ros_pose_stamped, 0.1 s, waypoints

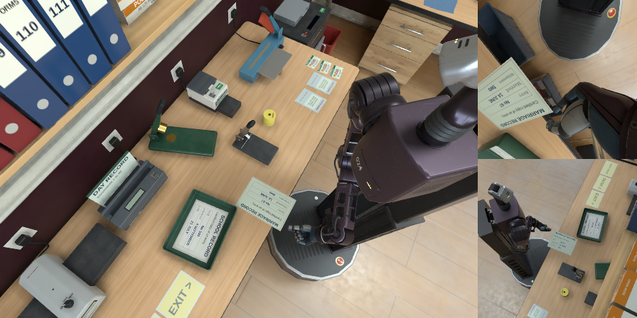R 252 28 38, 87 -45 -21, -17 12 -98, 9, tips 12 24 104, 13 54 106, 5 37 62, -8 34 55, -18 33 50. Camera 494 180 1102, -10 -41 -91, -97 23 0
pose: {position: {x: 0.2521, y: 0.0282, z: 0.0382}, orientation: {x: -0.392, y: 0.670, z: -0.533, w: 0.336}}
gripper: {position: 0.0085}
thumb: {thumb_x: 0.0123, thumb_y: 0.0242, thumb_z: 0.1043}
index: {index_x: 0.0125, index_y: 0.0542, index_z: 0.1056}
middle: {middle_x: 0.0052, middle_y: 0.0365, middle_z: 0.0622}
ring: {ring_x: -0.0081, ring_y: 0.0338, ring_z: 0.0554}
little: {little_x: -0.0178, little_y: 0.0327, little_z: 0.0498}

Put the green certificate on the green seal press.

pose: {position: {x: 0.2521, y: 0.0282, z: 0.0232}, orientation: {x: -0.393, y: 0.670, z: -0.533, w: 0.336}}
gripper: {position: 0.0082}
thumb: {thumb_x: 0.0125, thumb_y: 0.0251, thumb_z: 0.1043}
index: {index_x: 0.0123, index_y: 0.0539, index_z: 0.1055}
middle: {middle_x: 0.0051, middle_y: 0.0366, middle_z: 0.0630}
ring: {ring_x: -0.0082, ring_y: 0.0336, ring_z: 0.0558}
little: {little_x: -0.0172, little_y: 0.0327, little_z: 0.0497}
